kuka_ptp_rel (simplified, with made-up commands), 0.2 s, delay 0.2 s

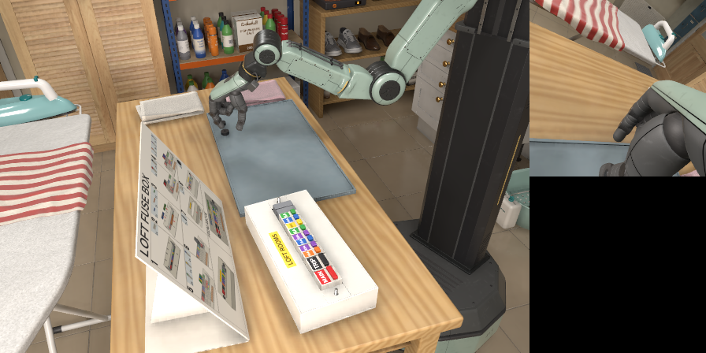R joints 30 26 93 -17 -86 19, 618 -359 103, -5 -3 -100, 59 -81 0, 20, tips 19 29 149, 20 84 150, 8 52 90, -13 48 80. Torso joints 686. Base. Camera 1196 627 735, -46 -66 -59, -80 60 -5

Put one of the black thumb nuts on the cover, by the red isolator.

PTP_REL {A1 4.37, A2 1.20, A3 -3.35, A4 0.94, A5 3.05, A6 0.33}
GRIP(20.7)
